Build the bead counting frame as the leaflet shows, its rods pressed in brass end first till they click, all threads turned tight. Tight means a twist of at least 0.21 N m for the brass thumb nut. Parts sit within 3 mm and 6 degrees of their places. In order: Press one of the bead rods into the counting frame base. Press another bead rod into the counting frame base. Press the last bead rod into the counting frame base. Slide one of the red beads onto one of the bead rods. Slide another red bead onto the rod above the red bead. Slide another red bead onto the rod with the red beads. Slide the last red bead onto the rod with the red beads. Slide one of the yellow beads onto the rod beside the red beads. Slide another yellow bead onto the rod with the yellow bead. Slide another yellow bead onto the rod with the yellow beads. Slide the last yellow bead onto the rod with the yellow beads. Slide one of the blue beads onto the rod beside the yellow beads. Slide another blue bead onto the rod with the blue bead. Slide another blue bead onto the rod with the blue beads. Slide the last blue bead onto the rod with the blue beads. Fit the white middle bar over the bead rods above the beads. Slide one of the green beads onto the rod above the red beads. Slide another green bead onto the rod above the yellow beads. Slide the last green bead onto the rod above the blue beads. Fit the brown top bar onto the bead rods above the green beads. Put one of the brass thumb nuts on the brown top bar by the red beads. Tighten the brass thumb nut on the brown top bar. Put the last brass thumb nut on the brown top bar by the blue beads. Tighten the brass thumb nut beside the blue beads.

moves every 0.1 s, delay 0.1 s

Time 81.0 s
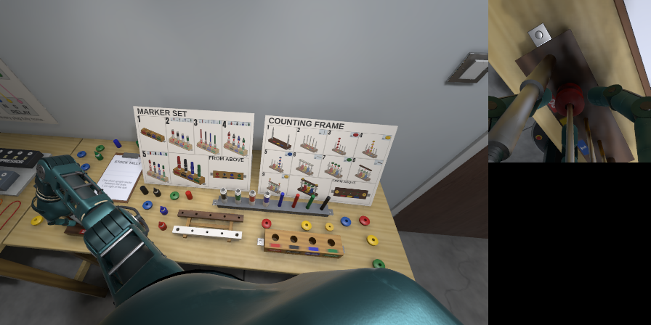C552 R368668318500600500590500544045t500470652i527515652m474515652e435611285 E465552

R500481500
R500465500
R500451500
R500443500
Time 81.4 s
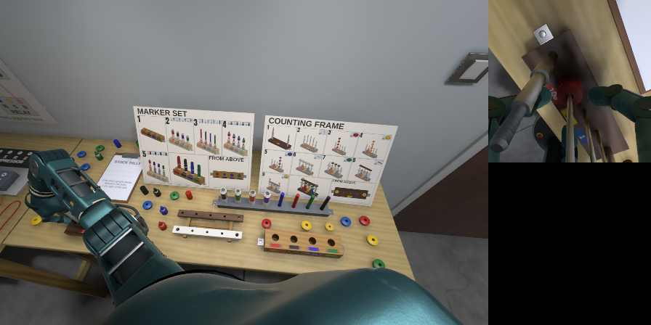C552 R368660318500600500590500544045t500469652i527515652m473515652e435610285 E465552

R501443500
R503451502
R509463504499503499500
R525479509499509500500
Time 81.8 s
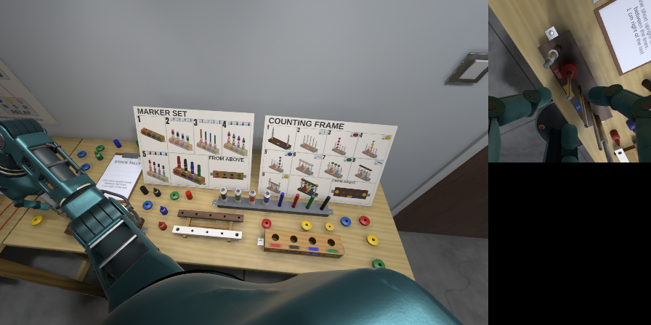C552 R369635319500600500590500544045t500469652i527515652m473515652e432602289 E465552

R542492515499514501500
R555501519499518501500
R562504519499520501500
R565507516499521501500
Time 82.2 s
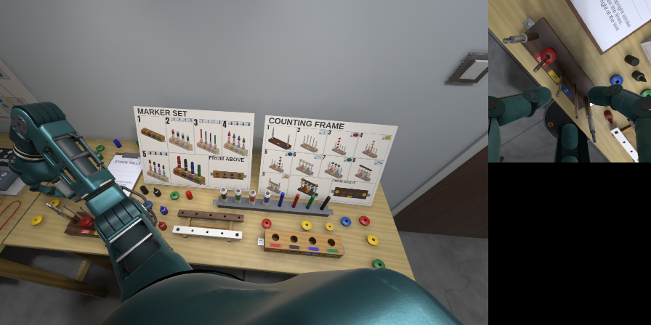C552 R384631324498600500596502527045t500469652i527515652m473515652e440611291 E465552

R565510513500521501500
R564515509500522500500
R564520505500522501500
R563523501500521501500
